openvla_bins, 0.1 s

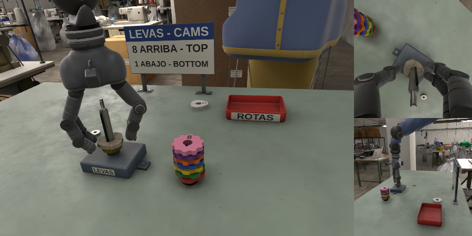R -135 35 491, 8 89 46, -97 18 -17, 58, tips 0 -41 176, 15 39 178, -15 39 178. Camera 315, -8 -89 -46

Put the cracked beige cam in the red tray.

128 128 128 128 128 128 83 128 130 128 128 126 128 128 126 128
